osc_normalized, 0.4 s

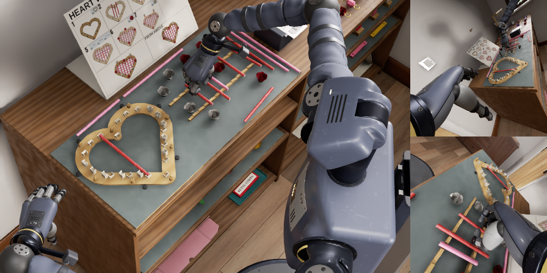R 398 -524 45, -2 -10 -100, 50 86 -9, 7, tips 18 31 106, 18 63 108, 6 43 74, -10 40 66, -21 39 59. L 660 70 247, -3 -41 -91, -5 91 -40, 96, tips 15 12 123, 21 -106 124, 4 -106 125, -13 -107 122, -28 -104 102. Camera 296 711 1621, 3 -56 -83, -99 -14 5

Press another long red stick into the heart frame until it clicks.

[-0.328, -0.508, 0.004, -0.045, -0.011, 0.038, 0.85, 0.000, 0.000, 0.000, 0.000, 0.000, 0.000, 0.000, 0.000, 0.000, 0.000, 0.000, 0.000, 0.000, 0.000, 0.000, 0.000, 0.000, 0.000, 0.000, 0.000, 0.000, -1.00, 0.000, 0.000, 0.000, 0.000, 0.000, 0.000, 0.000, 0.000, 0.000, 0.000, 0.000, 0.000, 0.000, 0.000, 0.000]
